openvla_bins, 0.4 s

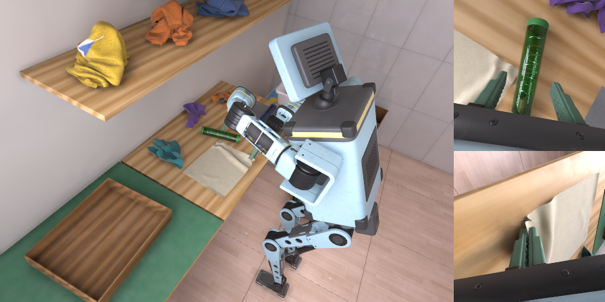R 126 33 1603, -55 82 16, -32 -3 -95, 2. L -8 -143 1639, -45 55 70, 27 -66 70, 67. Base. Camera 1149, 10 -71 -69

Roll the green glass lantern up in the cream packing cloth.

128 128 128 128 128 128 0 104 136 145 144 133 121 132 128 128 128
